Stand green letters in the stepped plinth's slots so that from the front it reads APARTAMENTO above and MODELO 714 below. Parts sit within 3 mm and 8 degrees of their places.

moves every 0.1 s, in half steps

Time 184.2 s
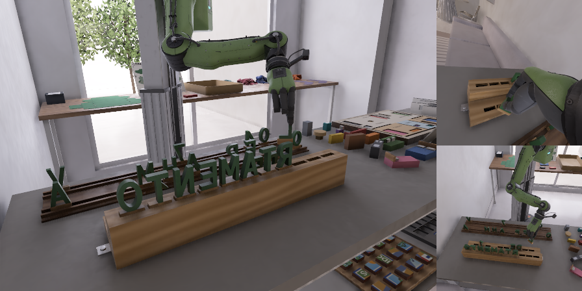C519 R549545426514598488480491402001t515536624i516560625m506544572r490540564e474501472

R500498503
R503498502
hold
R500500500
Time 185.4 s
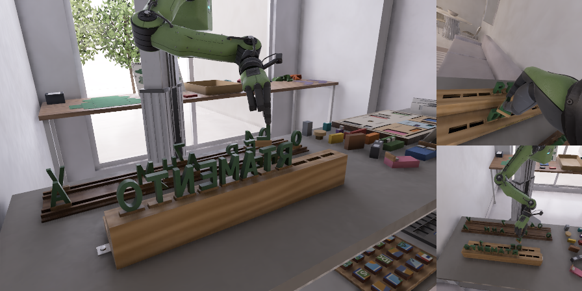C519 R530541413517594471489472405001t515536624i515560625m506544572r490540564e455486461

R436494441483474513500
R449502445489470515500
R458508449495468516500
R469516458501468516500
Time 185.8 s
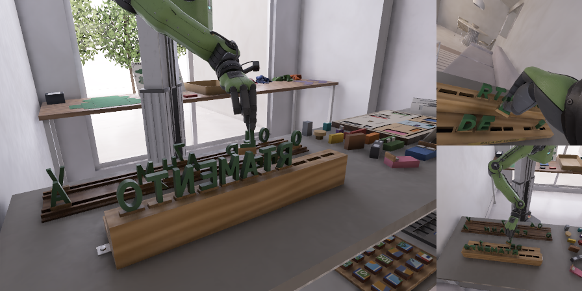C519 R520541401514594468514466407001t515536624i515560625m506544572r490540564e450463451

R479522467508470513500
R485526479513472509500
R489526487515472506500
R492522494519474504500
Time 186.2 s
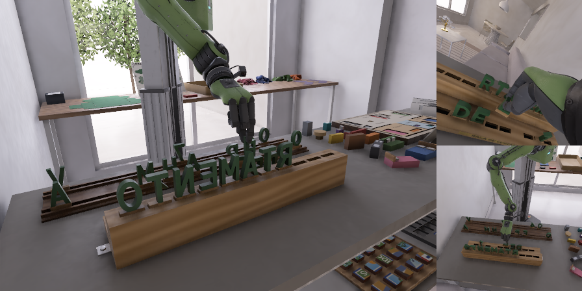C519 R517547397513597480536477410001t515536624i515560625m506544572r490540564e453454448

R494520501522474501500
R496516505523476499500
R495512506520478500500
R496504505513486499500
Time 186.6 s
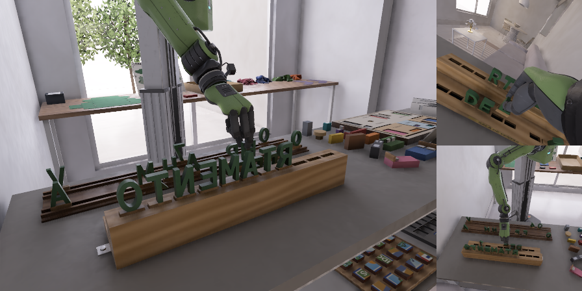C519 R516550398515599498551490415001t515536624i515560625m506544572r490540564e455451447

hold
hold
hold
R502504501
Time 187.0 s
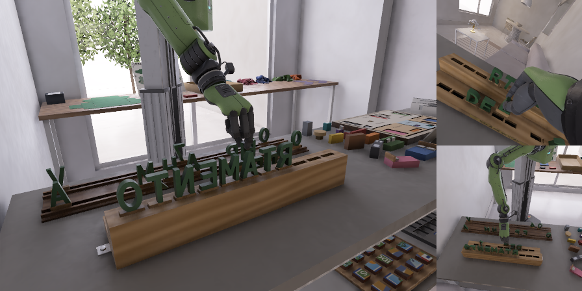C519 R516550398515599499552491415001t515536624i515560625m506544572r490540564e455450447

R500518500e500518500
R500530500e500530500
R500534500e500534500
R502524501e500524500
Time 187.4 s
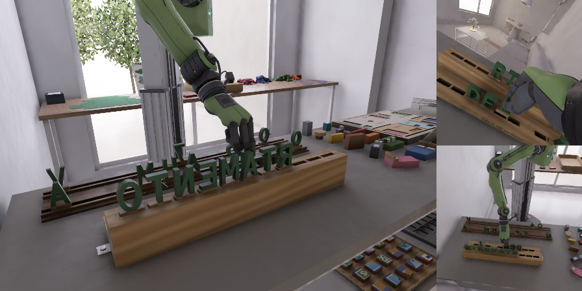C519 R516557398515599499552491415001t515536624i515560625m506544572r490540564e455456447

hold
hold
hold
hold
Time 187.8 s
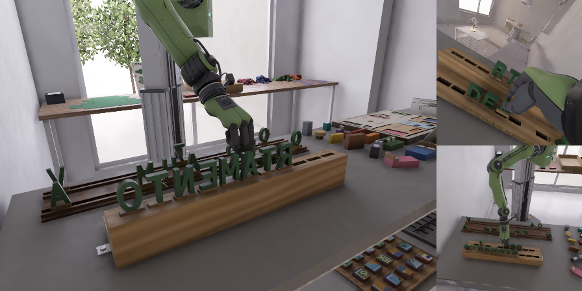C519 R516557399515599499552491415001t515536624i515560625m506544572r490540564e455457447

hold
hold
R500500500
hold
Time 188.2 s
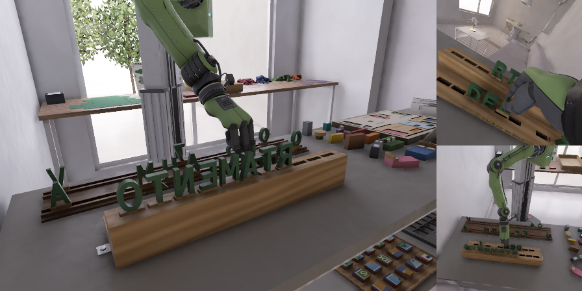C519 R516557398515599499552491415001t515536624i515560625m506544572r490540564e455457447

hold
R500504500
R500514500e503514500
R500524500e503522500
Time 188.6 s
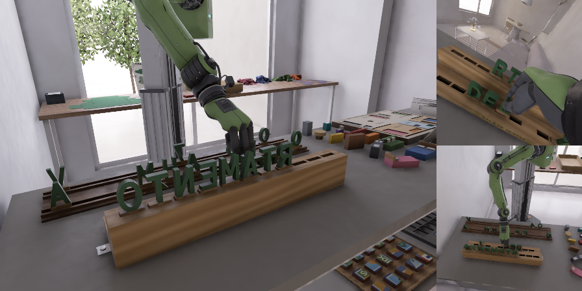C519 R516559398515599499552491415001t515536624i515560625m506544572r490540564e455459447

R500522500e501522498
R502512501t499501500i500498499e501512498
R502502501
hold
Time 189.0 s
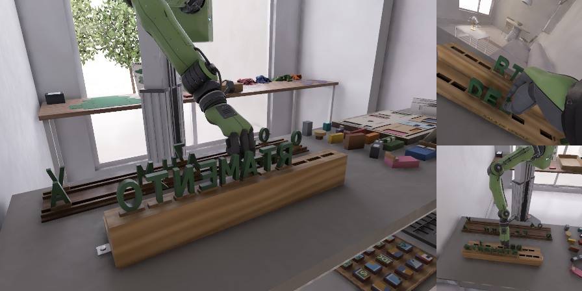C519 R516562398515599499552491415002t515535624i516560625m506544572r490540564e455462447

hold
hold
Ri500499500
Rt500501500
Rt500499500i500501500
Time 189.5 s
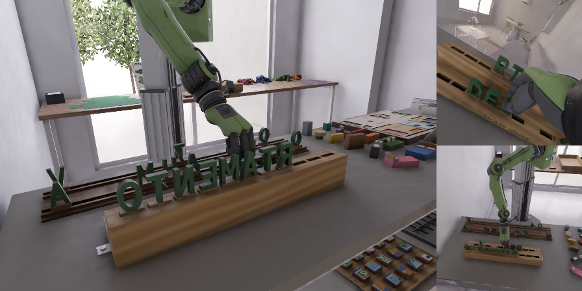C519 R516562398515599499552491415002t515535624i516560625m506544572r490540564e455462447

Rt500497500i500502500
Rt500496500i500504500
Rt500495500i499505500
Rt500493500i499505500m500500501r500500501
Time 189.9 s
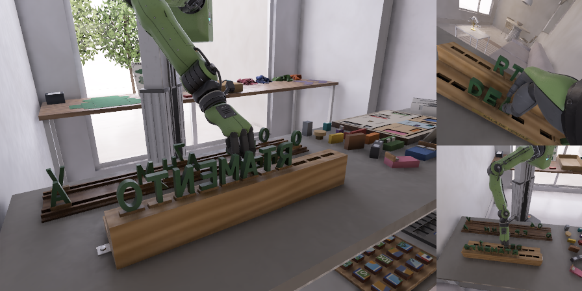C519 R516562398515599499552491415009t515530624i515564625m506544572r490540564e455462447

Ri499504500m500500502r500500502
Ri500503500
hold
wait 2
R500498500
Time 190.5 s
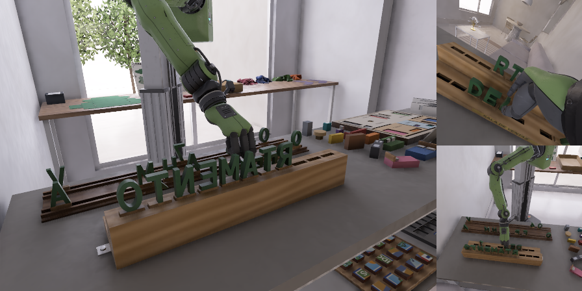C519 R516562398515599499552491415015t515526624i515567625m506544574r490540566e455462447

R500490500e500490500
R500478500e500478500
R499470502e500472500
R499476502e500478500
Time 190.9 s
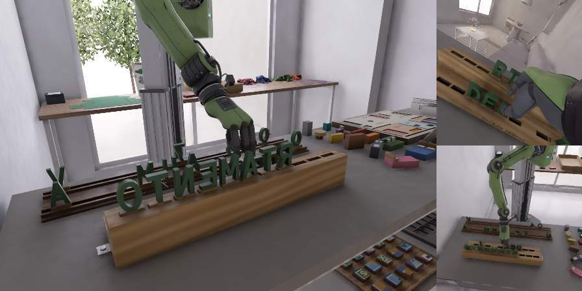C519 R516557398515599499552491415015t515526624i515567625m506544574r490540566e455458447

hold
hold
hold
hold
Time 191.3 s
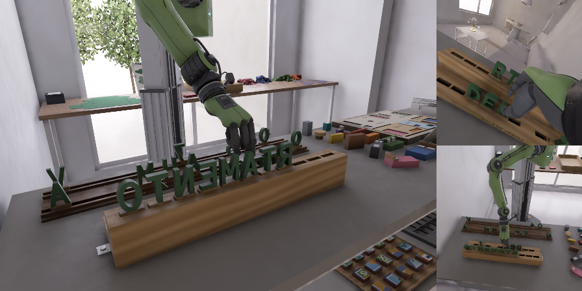C519 R516557398515599499552491415015t515526624i515567625m506544574r490540566e455457447

hold
R505494506487496511500
R508490513476492519500
R504490518472494524500
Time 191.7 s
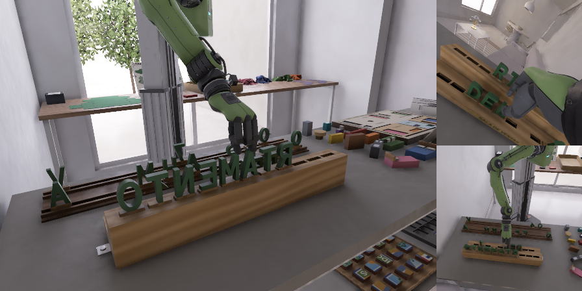C519 R516555400506599488556486418015t515526624i515567625m506544574r490540566e457455447

R495494524472496524500
R482496531474498526500
R466500540477500525500
R455502549481502526500
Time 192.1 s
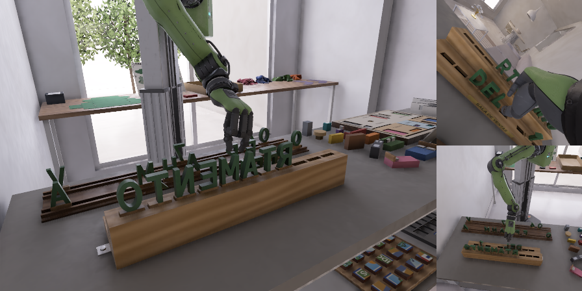C519 R511555406488594469559482422015t515526624i515567625m506544574r490540566e458454446

R445504554484506525500e478514506
R436504560486508527500
R429502567487510528500
R425500569490510530500
